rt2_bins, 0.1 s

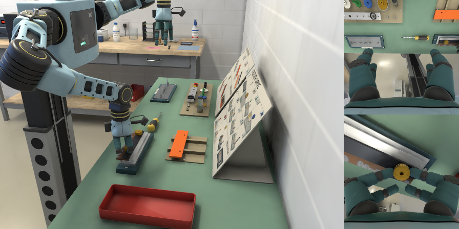R 324 -242 44, 0 0 -100, 44 -90 0, 22, tips 19 -19 109, 19 20 109, -19 14 107, -19 -14 107. L 381 199 355, 0 0 -100, 0 -100 0, 112, tips 19 66 131, 19 -66 131, -19 -66 131, -19 66 131. Base. Camera 638 -1050 577, -16 90 -41, 98 18 0

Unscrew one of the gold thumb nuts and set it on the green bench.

0 131 127 128 128 128 174 237 128 128 128 128 128 128 128 128 128 128 128 128 128 128 128 128 128 128 0 128 128 128 128 128 128 128 128 128 128 128 128 128 128 128
